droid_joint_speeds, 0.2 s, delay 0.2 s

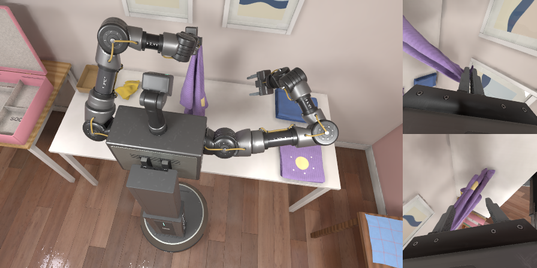R joints 143 80 -115 123 -66 29 30, 437 -367 1363, 35 54 -77, -78 -29 -55, 70. L joints 152 -10 -106 95 -70 6 109, 530 -68 1529, 81 -3 -58, 58 7 81, 4. Torso joints 938. Base. Camera -412 -193 2344, 48 3 -88, 13 -99 4

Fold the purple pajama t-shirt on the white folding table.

[0.00, 0.00, 0.00, 0.00, 0.00, 0.00, 0.00, 0.36, 0.00, 0.00, 0.00, 0.00, 0.00, 0.00, 0.00, 1.00, 0.000, 0.000, 0.000, 0.00]
